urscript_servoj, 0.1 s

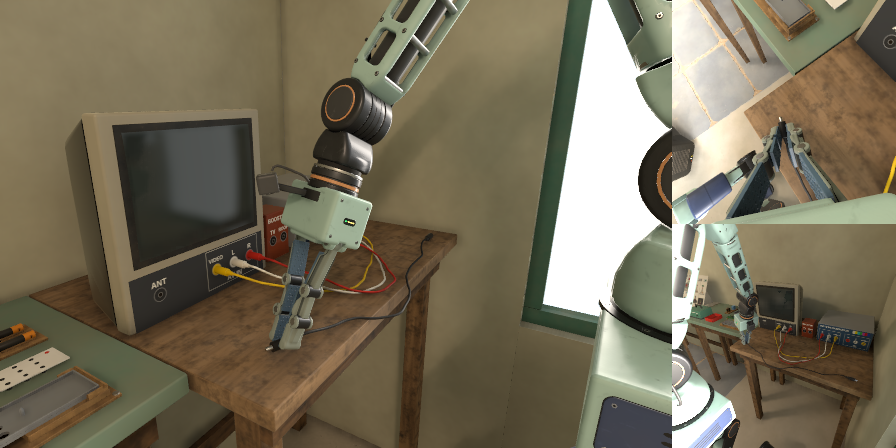R joints 18 22 32 130 22 22 -82, 417 168 41, 11 36 -92, 96 -29 0, 11. Torso joints 239. Camera 106 510 318, 55 -78 -29, -82 -57 0
servoj([0.3155, 0.3885, 0.5590, 2.2630, 0.3880, 0.3792, -1.4318])
rq_move(234)
set_torso([0.239])

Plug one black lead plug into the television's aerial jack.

servoj([0.2148, 0.3305, 0.4674, 2.2471, 0.4040, 0.3670, -1.2088])
rq_move(255)
